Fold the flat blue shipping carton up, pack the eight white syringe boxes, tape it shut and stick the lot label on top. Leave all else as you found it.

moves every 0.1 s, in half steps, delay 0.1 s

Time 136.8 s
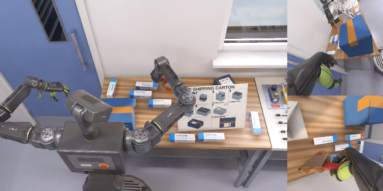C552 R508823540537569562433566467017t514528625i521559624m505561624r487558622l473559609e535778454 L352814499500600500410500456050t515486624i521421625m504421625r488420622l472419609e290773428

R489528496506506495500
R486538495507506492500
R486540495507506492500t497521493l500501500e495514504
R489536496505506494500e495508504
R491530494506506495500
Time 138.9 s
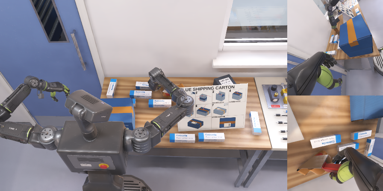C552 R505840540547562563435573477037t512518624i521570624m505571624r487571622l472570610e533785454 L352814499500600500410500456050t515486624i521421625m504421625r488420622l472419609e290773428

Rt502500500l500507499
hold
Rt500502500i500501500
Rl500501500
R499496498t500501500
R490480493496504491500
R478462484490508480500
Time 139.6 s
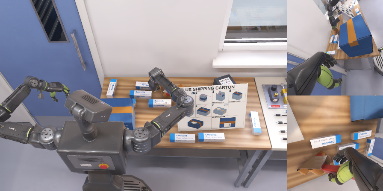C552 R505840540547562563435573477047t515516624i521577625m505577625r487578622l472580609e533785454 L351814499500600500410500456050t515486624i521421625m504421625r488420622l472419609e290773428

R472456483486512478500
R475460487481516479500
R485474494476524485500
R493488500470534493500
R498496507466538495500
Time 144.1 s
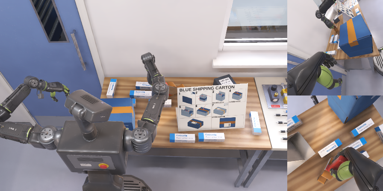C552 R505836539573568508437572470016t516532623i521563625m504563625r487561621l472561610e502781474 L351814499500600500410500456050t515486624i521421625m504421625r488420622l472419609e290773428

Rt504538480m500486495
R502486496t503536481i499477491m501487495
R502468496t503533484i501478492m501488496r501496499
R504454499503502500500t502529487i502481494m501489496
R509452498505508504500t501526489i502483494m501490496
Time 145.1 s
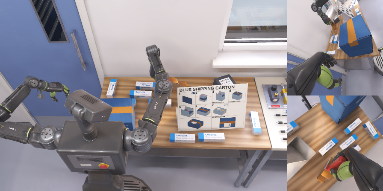C552 R510821540568573502428568486017t516531624i521563625m504563625r487561622l472559610e507774473 L351814499500600500410500456050t515486624i521421625m504421625r488420622l472419609e290773428

R530452503516526511500t500523491i500485495m500491496r501496499e519470488
R531452501516528511500t501526489i500484494
R530454503516528511500t501528489i499482494m500489496r501495498l500498500
R531460504516526511500
R531464504516526511500
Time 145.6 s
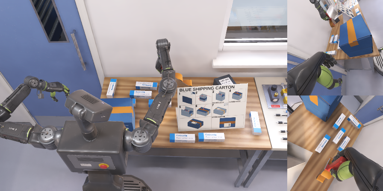C552 R518810541559580496421559515017t515531624i521563625m504563625r487561622l472559610e512767470 L352814499500600500410500456050t515486624i521421625m504421625r488420622l472419609e290773428

R535472503514528509500
R535482503516528511500t501525490i500485495m501490496r501496499
R535488503516526511500t501523492i500486496
R535492503516526511500t500521493i500487496m501491497
R538492504516526511500t500520493
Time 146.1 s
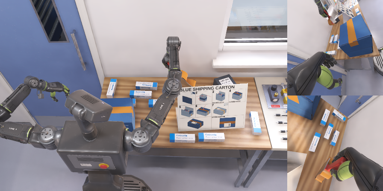C552 R526805543549587493422548540017t515531624i521563625m504563626r487561622l472557610e518765467 L352814499500600500410500456050t515486624i521421625m504421625r488420622l472419609e290773428

R537492502516526511500t500519494i500489497m500492497
R535492503516528511500t500517495i500490497
R535494503514528509500t500516495i499491497m500493497
R537494502514526509500t500515495i499492497r500497499
R537492502516526511500t500514496i499493498
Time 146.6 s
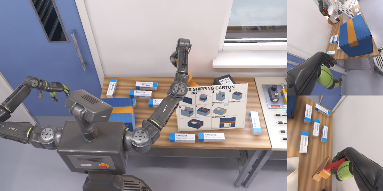C552 R535804545537593494431532565017t515530624i522562626m504562626r488561622l472557610e524767463 L352814499500600500410500456050t515486624i521421625m504421625r488420622l472419609e290773428

R535492503516526511500t500516495i500492498
R535492503516526511500t500519494i500490497m501493497
R537492502516528511500r500496499
R534492502516528511500i499490497
R534492502516526511500t501518494
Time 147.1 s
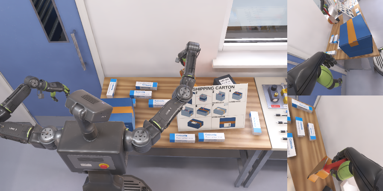C552 R545803547526597499447515584017t515530624i522562626m504562626r487561622l472557610e530769458 L352814499500600500410500456050t515486624i521421625m504421625r488420622l472419609e290773428

R534492502516526511500
R535492503516528511500
R537492502516528511500
R526492501512520509500
R512492499506510505500
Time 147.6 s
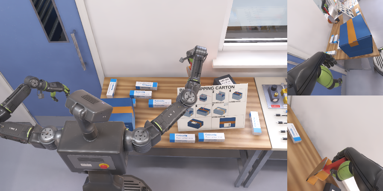C552 R556803549515599508473496596017t515531624i521563626m504562626r487560622l472557610e535772453 L352814499500600500410500456050t515486624i521421625m504421625r488420622l472419609e290773428

R499494498
hold
hold
hold
hold
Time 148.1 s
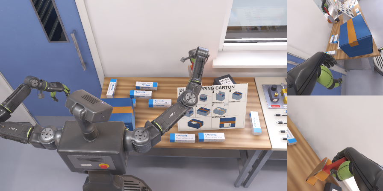C552 R557802549512599510477493597017t515531624i521563626m504562626r487560622l472557610e536772452 L352814499500600500410500456050t515486624i521421625m504421625r488420622l472419609e290773428

R496494495
hold
R496494495
Rt500516495m500492496r501496498
hold
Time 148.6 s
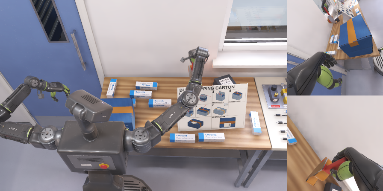C552 R557802549513599510477494597017t515531624i521563626m504562626r487560622l472557610e536772452 L352814499500600500410500456050t515486624i521421625m504421625r488420622l472419609e290773428

R499498498
R504510499501500494500e498498501
R513526500503498490500t500518494i499489496r501498499
R517532499503498488500
R516532501502500489500
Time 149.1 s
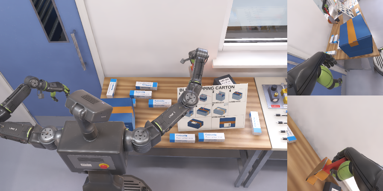C552 R559806550516598510476494597017t515531624i521563626m504562626r487560622l472557610e536773452 L352814499500600500410500456050t515486624i521421625m504421625r488420622l472419609e290773428

R511526502501500492500t500519494i499488496m500492496
R506524498502500493500t500520493m500491496
R503520498
R496516495500500497500
R474508492501502494500
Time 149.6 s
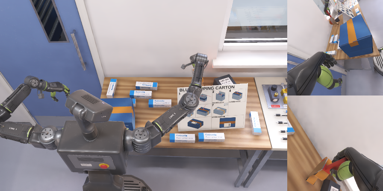C552 R562815550523597511476495597017t515531624i521563626m503562626r487560622l472557610e537777451 L352814499500600500410500456050t515486624i521421625m504421625r488420622l472419609e290773428

R453502488503502490500
R442502484504502489500
R439506483502502489500
R438512484502500489500e511502484
R435520484502500486500e509498488
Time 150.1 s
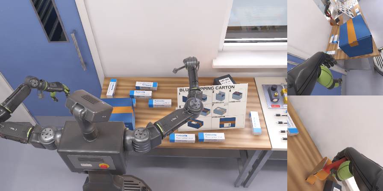C552 R551818548530595511477496597017t515531624i521563626m503562626r487560622l472557610e542779444 L352814499500600500410500456050t515486624i521421625m504421625r488420622l472419609e290773428

R432526484502500486500
R434534482502500486500
R439542483502500486500
R443550485500500487500
R452552486500502487500
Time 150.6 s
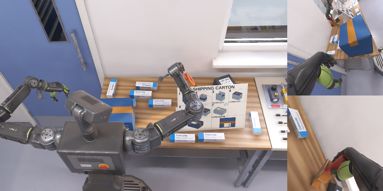C552 R533825544543589513476497597017t515531624i521562626m503562626r487560621l472557610e543781442 L351814499500600500410500456050t515486624i521421625m504421625r488420622l472419609e290774428

R456552488502502486500
R467556490502500489500
R476560491501500492500
R487558492501502494500
R492558496502502496500t505522493i500491497r500498499
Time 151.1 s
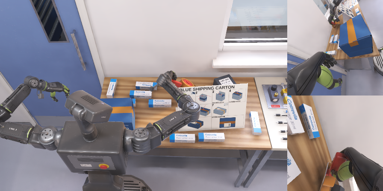C552 R524839542553584513477499597017t512530624i521561625m503563626r487560622l472557610e540788445 L351814499500600500410500456050t515486624i521421625m504421625r488420622l472419609e290774428

R498560497502502496500
R498558497502500496500t507522493
R498550497502500496500e486518508
R499544496t507523493r500499500
R499540498502500499500
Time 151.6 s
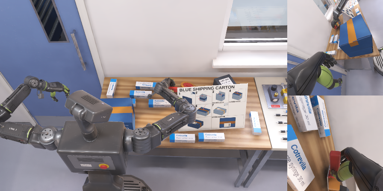C552 R522856542558581513478500598018t512529624i521561626m504563626r487560621l472557610e536795448 L352814499500600500410500456050t515486624i521421625m504421625r488420622l472419609e290773428

R499538496502500499500t504521493i499489496r500502501
R500530497502502499500t502520494
R500526497t501519494m501492497r500503502
R502512499
Rt500519494m501494498r501498499
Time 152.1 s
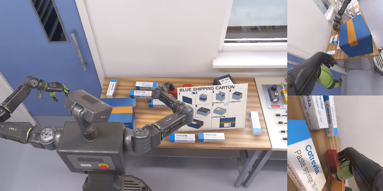C552 R521867541560579513479500598017t516530624i521562626m504561625r487561621l472557610e533800449 L351814499500600500410500456050t515486624i521421625m504421625r488420622l472419609e290773428

Rm500495498
hold
Rt500520493
hold
R503498500
Rt499522493i499488496m501494498
Rt499522492i499487495
R502496499
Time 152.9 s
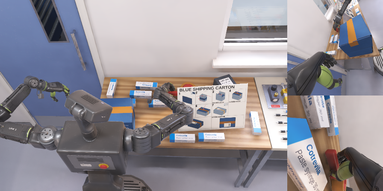C552 R522867542560579513479500598017t516530624i521563626m504561625r488560621l472557610e533800449 L351814499500600500410500456050t515486624i521421625m504421625r488420622l472419609e290773428

Ri500487496
hold
R502498499499500498500t499512497i500493498m500497499
Rt500499500i499500500m500499500r500499500
Rt500498500i499502500m500502500r500502500l500502500
R500498497t500496500i499504500m500504500r500505500l500505500
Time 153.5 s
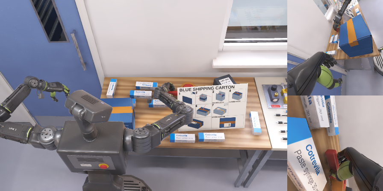C552 R522867542561578513479501598018t516529625i521563626m504561625r488560621l472557610e533800449 L351814499500600500410500456050t515486624i521421625m504421625r488420622l472419609e290773428

Rt499491500i500510500m500512500r500511500l500513500
Rt499484499i500515499m500517500r500513501l500519501
Rt499489500i501512499m500513500r500513501l500515500
Ri501506500r500510500l500512499
hold
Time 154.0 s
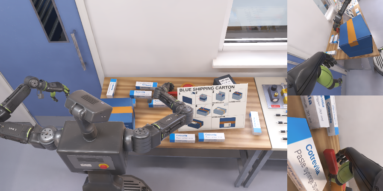C552 R522867542561579513479501598050t515514624i521579625m504578625r488576622l472577610e533800449 L352814499500600500410500456050t515486624i521421625m504421625r488420622l472419609e290773428

Rt500501500r500502500
hold
hold
R500482497
R500456497
R502434499
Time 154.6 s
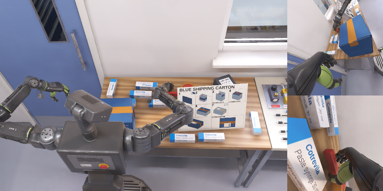C552 R522866542561579513479501598050t515514624i521579626m504579625r488580622l472582609e533800449 L352814499500600500410500456050t515486624i521421625m504421625r488420622l472419609e290773428

R502428499
R500430500e511464502
R502430499
R500446497
R500474497
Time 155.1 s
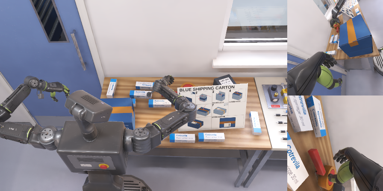C552 R522847542561578513479500598050t515514624i521579626m504579625r488579622l472582609e537791448 L351814499500600500410500456050t515486624i521421625m504421625r488420622l472419609e290773428

hold
hold
hold
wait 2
R500500497
hold
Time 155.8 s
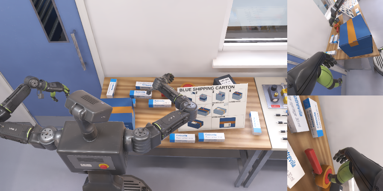C552 R522844542561579513479501598050t515514624i521579626m504579625r488579622l472582609e538790448 L352814499500600500410500456050t515486624i521421625m504421625r488420622l472419609e290773428

hold
hold
R481482485499512521500
R461464469496522541500
R453456465494526545500
R453460465494526545500
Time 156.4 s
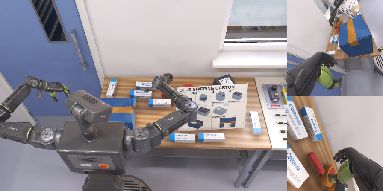C552 R517842538549587507487499599050t515515624i521579626m504579625r488579622l472582609e539789447 L352814499500600500410500456050t515486624i521421625m504421625r488420622l472419609e290773428

R456460466494528548500
R458460464494528548500
R455460464494526548500
R455462464494526545500e510492487
R456464466494526545500e510490487
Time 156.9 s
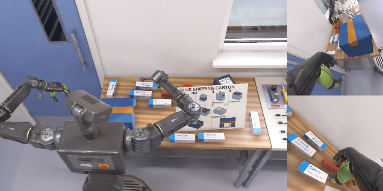C552 R503831529507600495511505599050t515515624i521579626m504579625r488579622l472582609e542787443 L352814499500600500410500456050t515486624i521421625m504421625r488420622l472419609e290773428

R458464464494528548500
R457466463494526548500
R457464463492526546500
R457466463492526546500
R455466461494526548500
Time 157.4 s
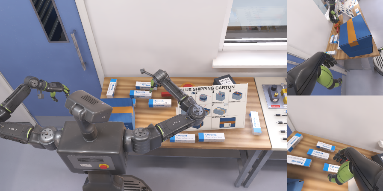C552 R490823520466594492529518594050t515515624i521579626m504579625r488579622l472582609e545786438 L352814499500600500410500456050t515486624i521421625m504421625r488420622l472419609e290773428

R453468461495526546500
R458470464494524542500
R475482477495516526500
hold
hold
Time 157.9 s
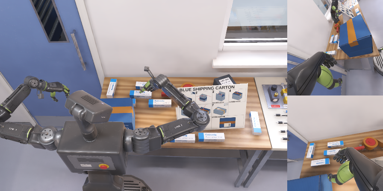C552 R477814510430571500539538584050t515515624i521579626m504579625r488579622l472582609e549787430 L352814499500600500410500456050t515486624i521421625m504421625r488420622l472419609e290773428

hold
B499500500
B491500500
B476501500
B462502500
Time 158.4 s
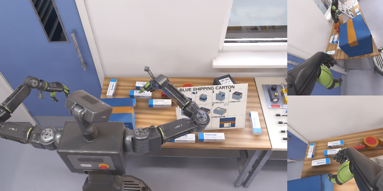C552 R477814510430571500539539584050t515515624i521579626m504579625r488579622l472582609e549787429 L352814499500600500410500456050t515486624i521421625m504421625r488420622l472419609e290773427

R498490481503500500500 B452503500
B449503500
B455502500
B468501500
B484501500
